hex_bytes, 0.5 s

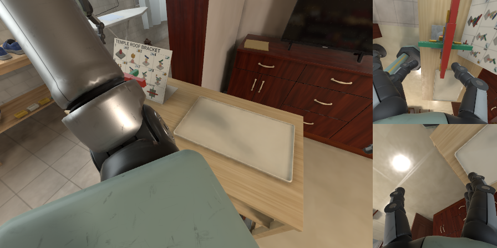R 493 305 136, 0 100 0, -42 0 91, 126, tips 0 -75 145, 23 74 147, 0 74 147, -23 74 147. L -344 209 580, -1 100 -1, 47 2 89, 69, tips 0 44 145, 23 -102 129, 0 -43 146, -23 -101 131. Base. Head 65 48. Camera 599, 0 75 67, 100 0 0

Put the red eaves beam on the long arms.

done
